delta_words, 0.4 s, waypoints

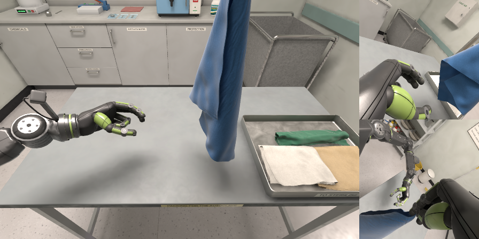R 80 -25 321, -7 99 12, -96 -3 -28, 0, tips 15 56 119, 24 47 125, 5 38 120, -10 43 56, -22 42 51. L -115 327 320, 94 26 -22, -23 0 -97, 41, tips 15 -19 124, 23 -74 125, 7 -75 125, -10 -40 66, -22 -39 59. Base. Head 0 44. Camera 1343, 0 70 72, 100 0 0

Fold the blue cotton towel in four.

R left 1 down 1 near 4 tipaway 1 ccw 9 tipright 1t503513492i496489495m499496498r500500500l500500500 L down 2 near 3 cw 1 open 1t500500500i500499500m500500500r500500500l501500500 B500500500
